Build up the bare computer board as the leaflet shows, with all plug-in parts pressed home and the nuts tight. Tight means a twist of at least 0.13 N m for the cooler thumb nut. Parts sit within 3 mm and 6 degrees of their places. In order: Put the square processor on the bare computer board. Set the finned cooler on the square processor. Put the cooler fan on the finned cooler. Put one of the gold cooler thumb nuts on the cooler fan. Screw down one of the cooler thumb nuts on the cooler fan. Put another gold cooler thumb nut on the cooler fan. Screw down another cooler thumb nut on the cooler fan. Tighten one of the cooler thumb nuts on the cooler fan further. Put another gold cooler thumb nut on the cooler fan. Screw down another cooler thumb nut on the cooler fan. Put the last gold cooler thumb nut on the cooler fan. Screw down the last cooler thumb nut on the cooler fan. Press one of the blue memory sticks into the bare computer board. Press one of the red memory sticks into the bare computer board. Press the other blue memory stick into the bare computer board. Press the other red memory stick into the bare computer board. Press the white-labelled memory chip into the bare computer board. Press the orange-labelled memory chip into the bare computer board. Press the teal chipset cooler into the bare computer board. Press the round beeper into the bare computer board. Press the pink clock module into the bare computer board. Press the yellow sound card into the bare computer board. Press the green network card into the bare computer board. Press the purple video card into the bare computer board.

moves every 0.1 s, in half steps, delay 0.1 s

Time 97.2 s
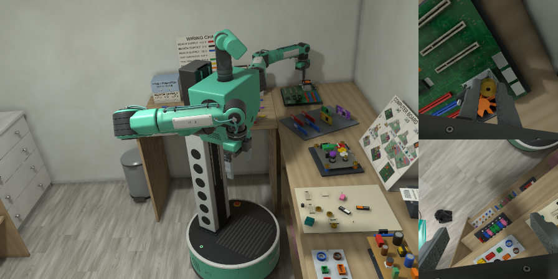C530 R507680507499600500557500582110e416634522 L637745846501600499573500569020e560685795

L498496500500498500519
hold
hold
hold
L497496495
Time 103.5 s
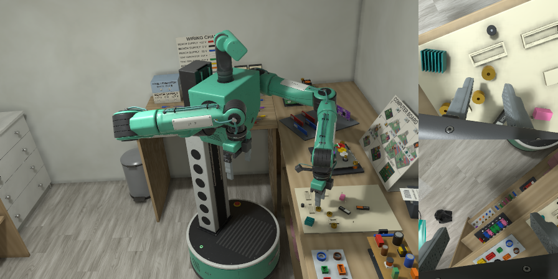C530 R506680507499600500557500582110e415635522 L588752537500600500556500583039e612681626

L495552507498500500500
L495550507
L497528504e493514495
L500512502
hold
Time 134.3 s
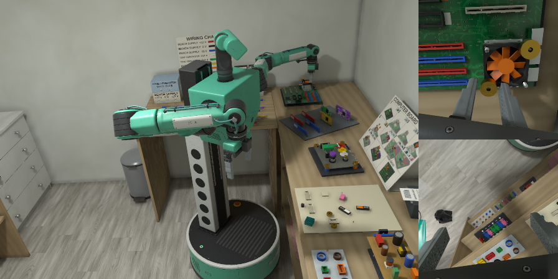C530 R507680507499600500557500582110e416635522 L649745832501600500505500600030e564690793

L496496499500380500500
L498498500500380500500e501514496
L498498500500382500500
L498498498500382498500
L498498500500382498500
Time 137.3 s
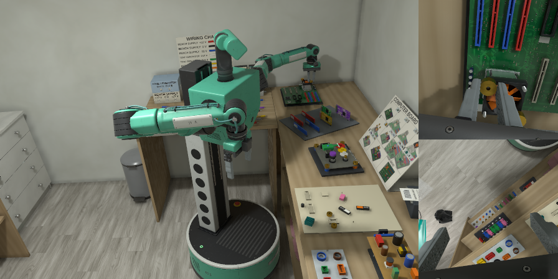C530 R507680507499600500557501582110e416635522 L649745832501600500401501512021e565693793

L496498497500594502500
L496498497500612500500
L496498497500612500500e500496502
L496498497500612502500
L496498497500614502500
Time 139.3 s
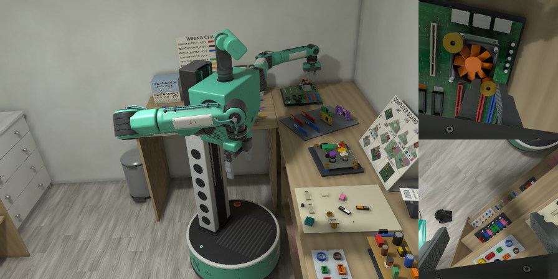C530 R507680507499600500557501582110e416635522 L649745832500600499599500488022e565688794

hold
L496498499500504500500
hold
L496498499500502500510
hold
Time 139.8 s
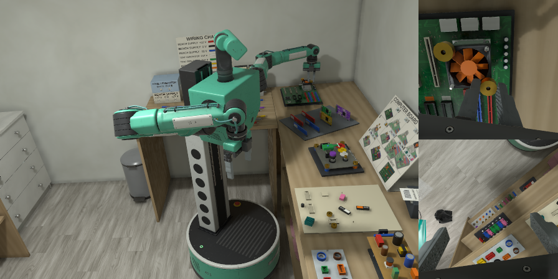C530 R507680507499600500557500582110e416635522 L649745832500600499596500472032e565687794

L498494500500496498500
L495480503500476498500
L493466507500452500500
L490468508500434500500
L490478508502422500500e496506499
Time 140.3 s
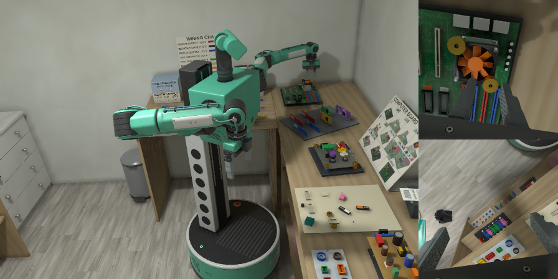C530 R507680507499600500557500582110e416635522 L648740833501600499600499503032e564686794

L488486508500416500500
L492490509500414498500
L490494508500416500500
L490494508500416500500
L490496508502416500500
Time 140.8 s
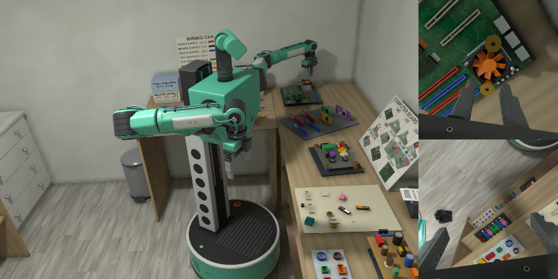C530 R507680507499600500557500582110e416635522 L646738836501600500573500568032e563687794

L491496506502416500500
L491496505500414500500e502508500
L493496507500414500500e501514496
L493498507500416498500e500508500
L493498505500416498500e496506499
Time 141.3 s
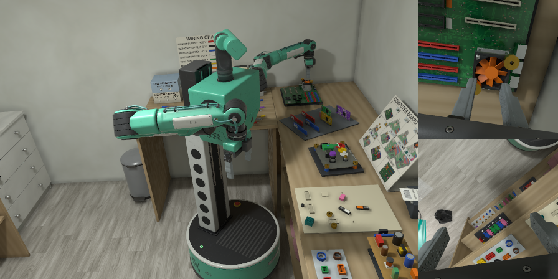C530 R507680507499600500557501582110e416634522 L644738838500600501495499600032e562689794

L491498505500416500500
L493498507500414500500
L493498507500414500500
L493498505500416500500
L493498505500416500500
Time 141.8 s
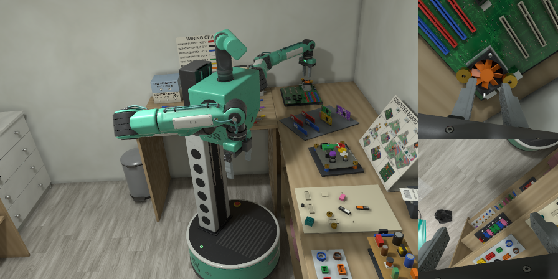C530 R507680507499600500557500582110e416635522 L643738839499600500425499566032e563690794

L491498505500416498500
L491498505500416498500e500514500
L493500507500414500500
L493500507500414500500
L493498505502416500500
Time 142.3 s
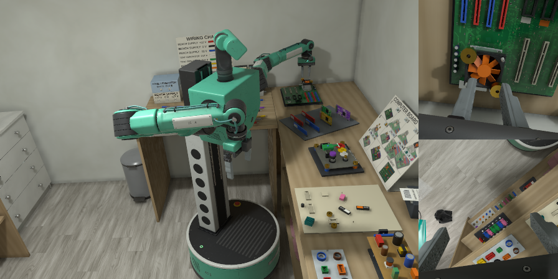C530 R507680507499600500557500582110e416635522 L641738841499600499400499492032e563692793

L491498506502416500500
L491500506500416498500
L490500508500416498500
L490500508500416498500e500516498
L490502508500414498500
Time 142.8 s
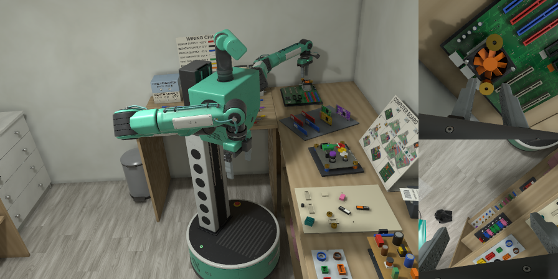C530 R507680507499600500557500582110e416635522 L639739843500600499435499424032e563695793

L490504508500414500500
L490506510500418500500
L490508508500426498500
L491514505502454498500
L496518501
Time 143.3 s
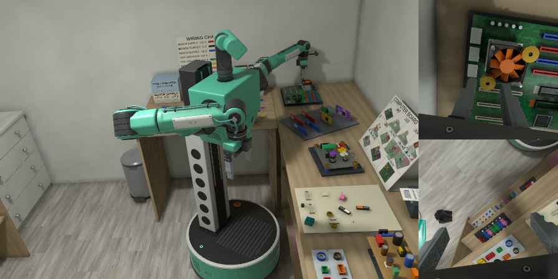C530 R507680507499600500557500582110e416635522 L637742845501600499497499400032e562698793

L498516500500498500500
L498510500
L498504500
hold
hold
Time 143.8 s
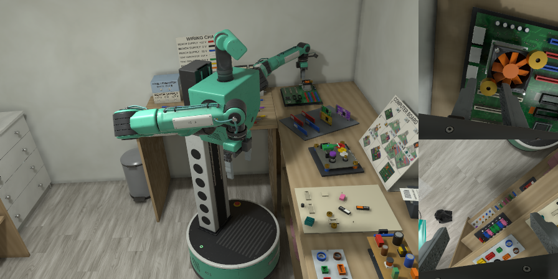C530 R507680507499600500557500582110e416635522 L637745846501600499498499400032e562699792

L498498500500546500486
L498498500500594500500
L498496500500610500500
L498496500500610500500
L498496500502612500500
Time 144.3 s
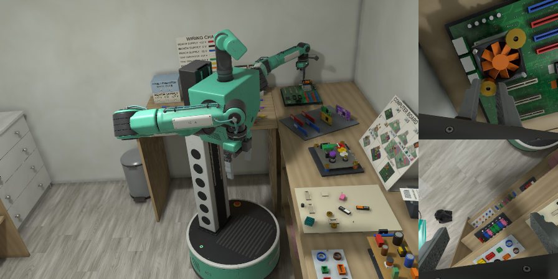C530 R507680507499600500557500582110e416635522 L637745845501600499430500428021e561696793

L498496500502612500495e498494502
L498496500500612500500
L498496500500612500500
L498498500500612500500
L498498500500612498500
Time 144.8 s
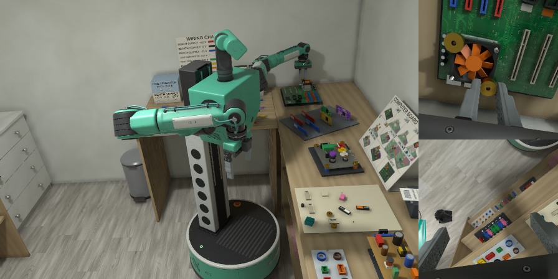C530 R507680507499600500557500582110e416635522 L637745845500600499403501524021e560694794

L498498500500612498500
L498498500500612500500
L498498500500612500500
L498498500500612500500e500496500
L498498500500612500500
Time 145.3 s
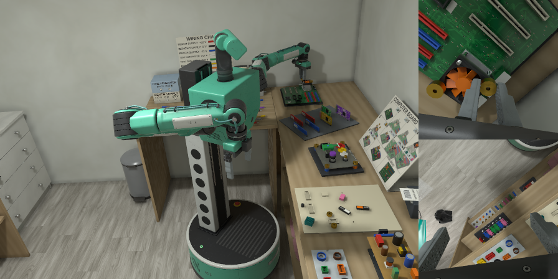C530 R506680507499600500557500582110e416635522 L637745845501600499462501593021e560691794

L498498500500604500500
L498498500500566500500
hold
L498498500500504498500
hold
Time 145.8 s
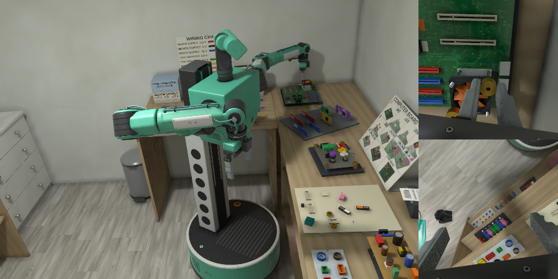C530 R507680507499600500557500582110e416635522 L637745845501600499521501598021e560690794

hold
L498498500502532500500
L498498500502564500500
L498498500502578500500
L498498500500572500500
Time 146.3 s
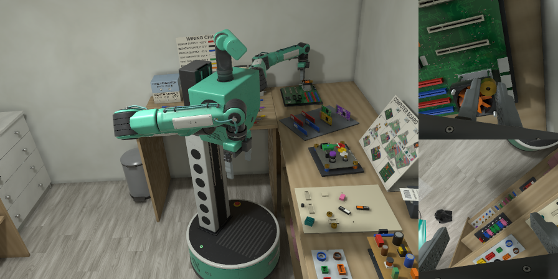C530 R507680507499600500557500582110e416635522 L637745845501600499549500587021e560690794

L498498500500546500500
hold
hold
hold
L498498500500456500510e498508498
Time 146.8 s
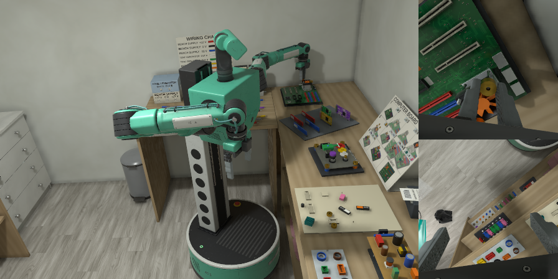C530 R507680507499600500557500582110e416635522 L637745845501600499571500570021e560689794

L498498500500412500509
L498498500500394500500
L498496500500392500500
L498496500500392500500
L498498500500394500500e502510498
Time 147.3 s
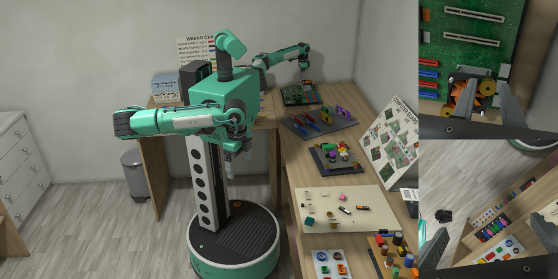C530 R507680507499600500557500582110e416635522 L637745846501600499487501599030e560690794

L498498498500394500500
L498498500500392500500
L498496500500392498500
L498498500500392498500
L496498499498392500500e503514496
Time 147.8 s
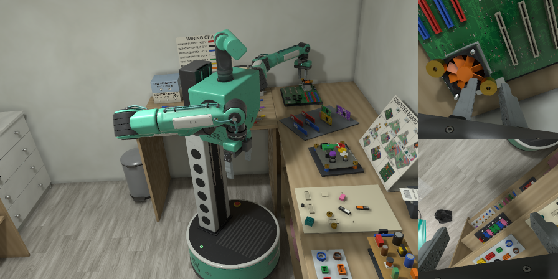C530 R507680507499600500557500582110e416635522 L638745846501600500409501542030e560693794

L496498499498394500500
L498498500500394500500
L498498500500392500500
L498496500500392500500
L498498500500394500500
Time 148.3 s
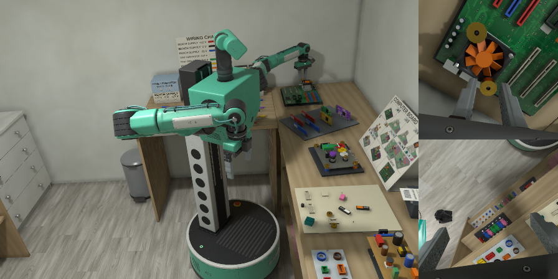C530 R507680507499600500557500582110e416635522 L637745846501600499416500446030e561695793

L498498498500394500500
L498498500500400500500e503518494
L498496500500436500500
hold
hold
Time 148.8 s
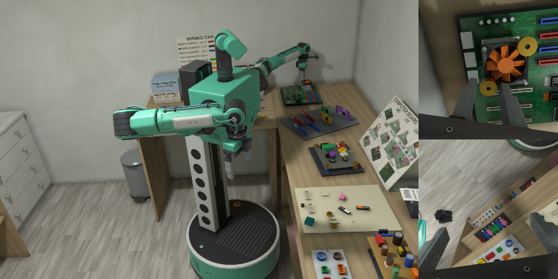C530 R507680507499600500557500582110e416635522 L638745845500600499468499405030e562698793

L498498500500500498500
hold
L496498499500508500488
L498498500500548500500
L498498500500592500500
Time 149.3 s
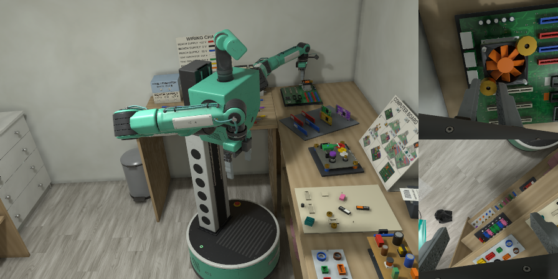C530 R507680507499600500557500582110e416635522 L637745845501600499455500411022e561698793

L498498500500614500494
L498498500500610500500
L498498500500568500500
L498498500500526500500
hold
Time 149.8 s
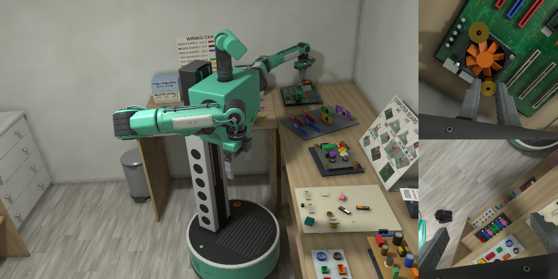C530 R507680507499600500557500582110e416635522 L637745845501600499407500462020e561695793

hold
L498498500502544500500
L498498500502586498500
L498498500500602500500
L498498500500602500500
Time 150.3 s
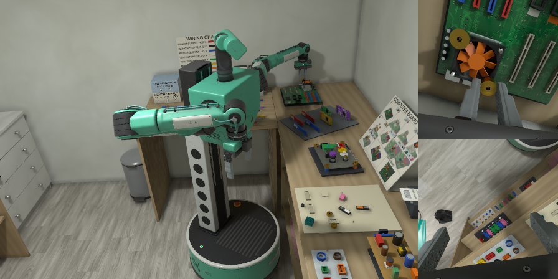C530 R506680507499600500557500582110e416635522 L637745845501600500401501511022e560694794

L498498500500604500500
L498498500500604500500e500498500
L498498500500602500500
L498498500500596500500
L498498500502562500500
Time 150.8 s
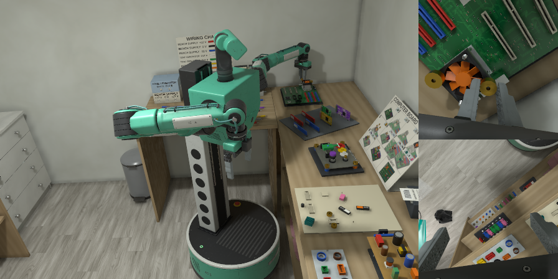C530 R507680507499600500557500582110e416635522 L638745845501600499449501586022e560692794

hold
L498498500500504500500
hold
hold
L498498500500500500518
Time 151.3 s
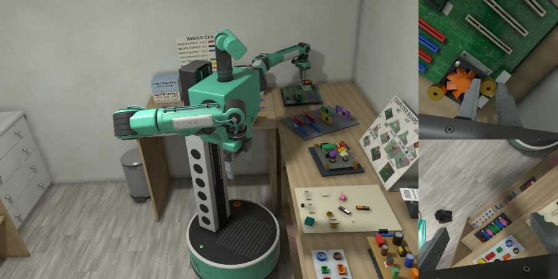C530 R507680507499600500557500582110e416635522 L638745845501600499458501591021e560692794

hold
hold
hold
L496494497
L495480485500502498500
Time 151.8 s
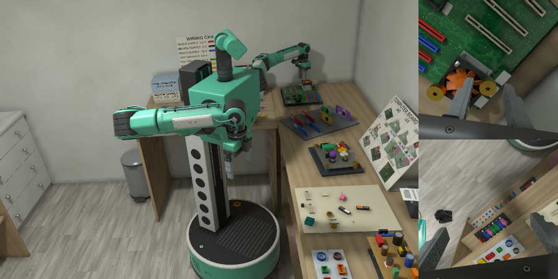C530 R507680507499600500557500582110e416635522 L637745845500600499458501591039e560692794

L494466466
L489464435500502500500
L486470404500504500500
L483480379498506500500e439522501
L480490362498508500500e443528498
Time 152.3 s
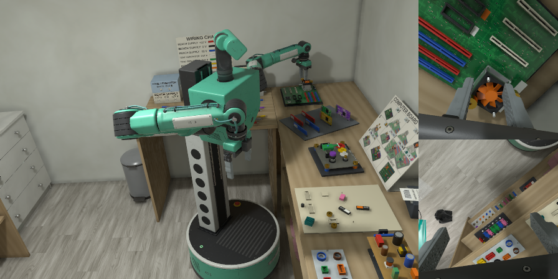C530 R506680507499600500557501582110e416635522 L635738829501600500461500592039e551692795

L479496354498508502500
L479498352498508502500e461492501
L479500352498508502500e471482503
L477502354498508502500e484492501
L479502354498510500500e496504499
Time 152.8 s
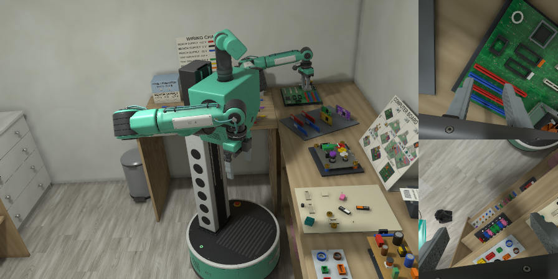C530 R506680507499600500557500582110e416635522 L630737787501600501468500595039e538693795

L479500354496510499500e508504499
L479500352496510501500e524502500
L479500352498510502500e543500499
L481500353498510500500e555496500
L481500354498512500500e569492498
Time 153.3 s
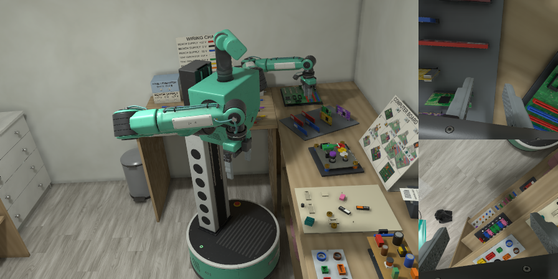C530 R506680507499600500557500582110e416635522 L624737748501600500477500597039e545693795

L479500354498512502500e589488493
L479500354498512502500e606480488
L481500354498512500500e624470477
L481500354498512500500e641462462
L479500354498512502500e654454444
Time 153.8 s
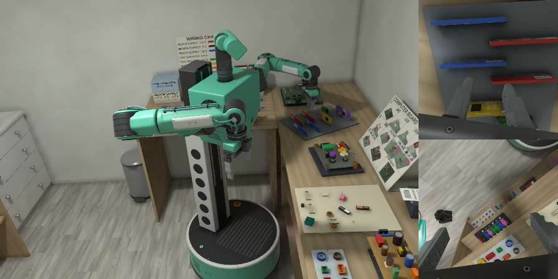C530 R506680507499600500557500582110e416635522 L619737709501600500488500599039e575687790

L479500354498514502500
L479500354500514500500
L479500354500512500500
L479500354498512502500e643444357
L481500354498514502500
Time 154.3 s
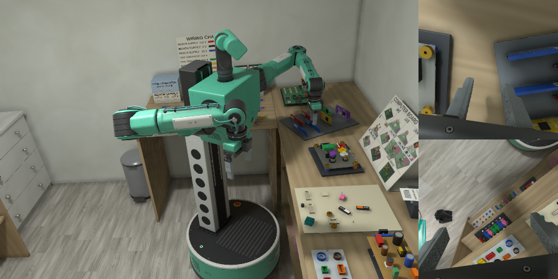C530 R507680507499600500557501582110e415635522 L614738670500600500500500600039e618672761

L481498354498514500500
L479500352498512500500
L481500353498512500500e565474325
L481500354498512500500e546478329
L481500354498510500500e529488335
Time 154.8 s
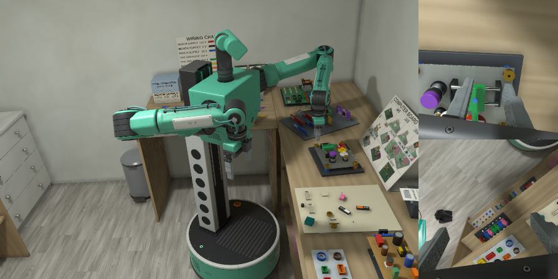C530 R506680507499600500557500582110e415635522 L609738631500600501512499599039e639663716

L481500353498510500500e514496338
L481500353498510500500e501498344
L481500353498510500500
L481500353498510500500
L481498353498510500500
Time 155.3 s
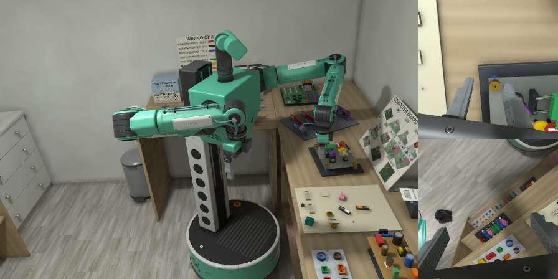C530 R506680506499600500557500582110e415635522 L604738595500600501520499598039e639663683

L481500354498508500500e459512365
L481500354498508500500e448512367
L481502353496508499500e438516369
L481506354496508499500
L484516361498508498500
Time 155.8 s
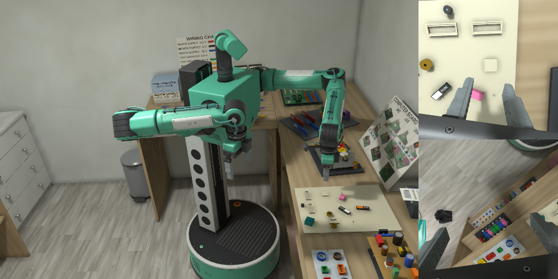C530 R506680506499600500557500582110e415635522 L598739552499600501529499596039e624668640

L484528373498506498500
L487542402496504497500
L491548434496504497500
L498544465
L500532486e476520477
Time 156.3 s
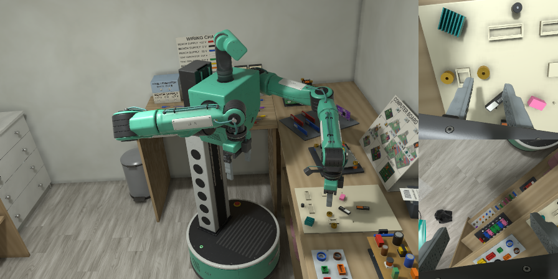C530 R506680506499600500557500582110e415634522 L595750529500600501532499595039e606680621

L501516496498500500500
L500504500
hold
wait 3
L501498506
hold
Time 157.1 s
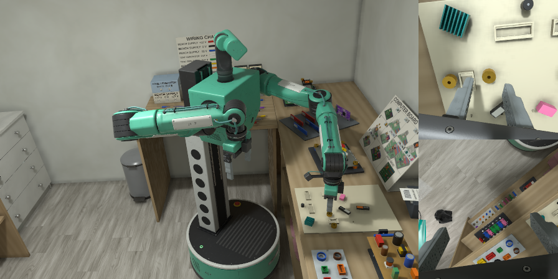C530 R506680507499600500557500582110e415635522 L595753528500600500532500595039e605680620

hold
hold
L500526502
L501552504498500498500
L501548504
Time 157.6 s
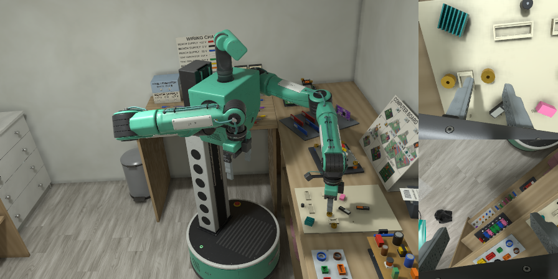C530 R506680507499600500557500582110e415635522 L596757529500600500532500595039e605684620

L502528502
L499512504
hold
hold
hold
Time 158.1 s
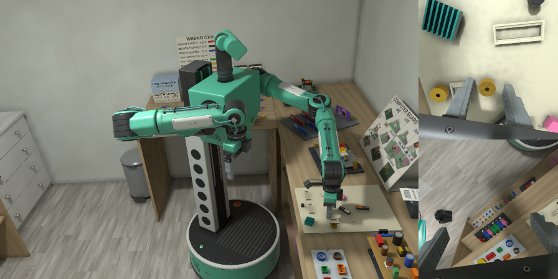C530 R506680507499600500557500582110e415635522 L596763529501600500532500595039e605686620

L500498502500500500479
hold
hold
L500496502498500500495
hold
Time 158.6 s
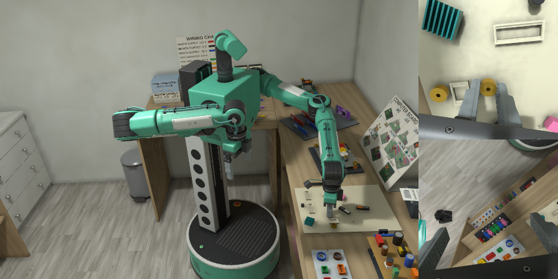C530 R506680506499600500557500582110e415635522 L596763529501600499532500595021e605686620

Le498536502
L497498504e497558506
Le493562505
L498498502e487558504
Le482558501
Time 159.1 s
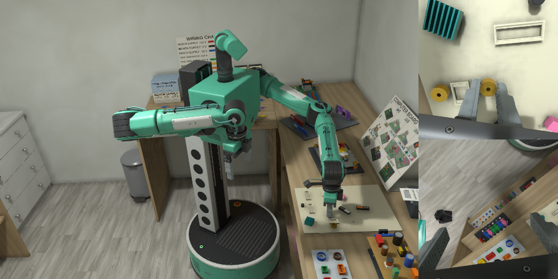C530 R506680507499600500557500582110e415635522 L596762529501600499532501595021e605698622

Le478558500
Le474556499
L500498502e470552497
L500492502e470540495
L499472504500500500500e485514493
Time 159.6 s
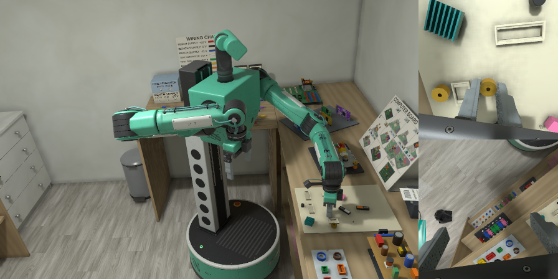C530 R506680506499600500557500582110e415635522 L596762529501600499532500595021e599713623

L499446506
L502420523500496500500
L508404546500488500500e546472526
L514410584500480500500e566488554
L518430617502472500500e569514579
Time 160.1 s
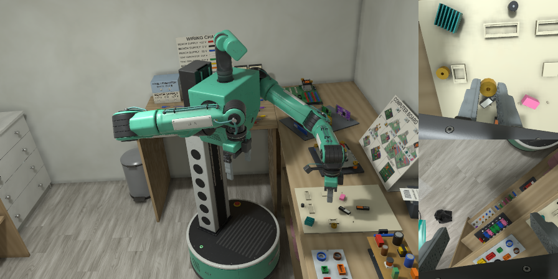C530 R506680506499600500557500582110e415635522 L598742538502600499525501597021e608709629

L522458638502466502500e564536597
L523478646502462502500e556546607
L524492650502460502500e551544615
L524498652502458502500e553524623
L524500652504456501500e554506631
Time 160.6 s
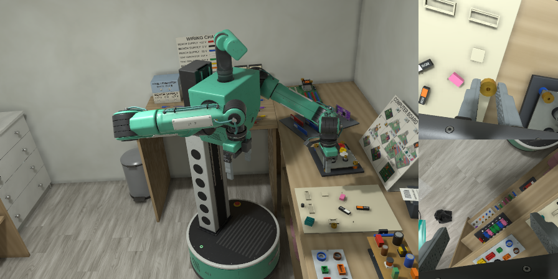C530 R506680507499600500557500582110e415635522 L604736572501600498494502600021e621718653

L524500652504454501500e545500636
L524500652502452502500e534500642
L524500652502450502500e521500648
L522502652502446502500e508500650
L522500652502444502500
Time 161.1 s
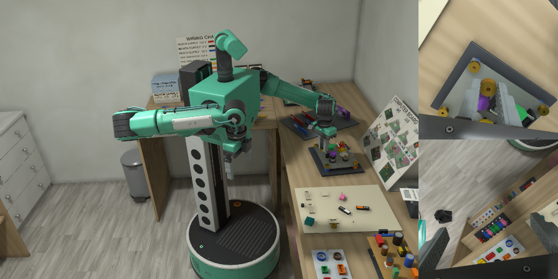C530 R506680507499600500557500582110e415635522 L611736616501600499447501585021e632719699

L524500652502442502500
L524500650502440502500
L524500650502438500500
L522500650502436500500
L521500644502436502500
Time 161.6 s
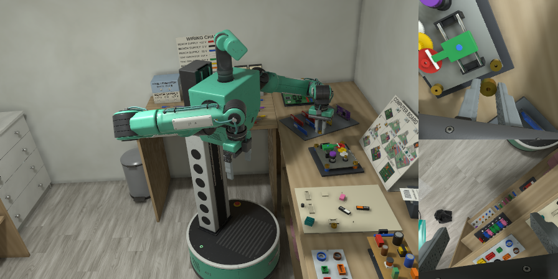C530 R506680507499600500557500582110e415635522 L618736656501600500410501543021e623711744

L520500638502440502500
L520498627502444500500
L518498619500446500500
L515498598500456500500
L510496559500474500500e449406538
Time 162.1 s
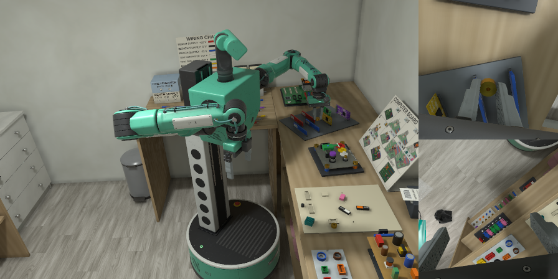C530 R506680507499600500557500582110e415635522 L623736689500600500400500494021e600673778

L506496525500490500500e480472511
L504498513500496500500e488494508
L502500514500496500500
L498500522500492500500e483464507
L495500528500488500500e477422504
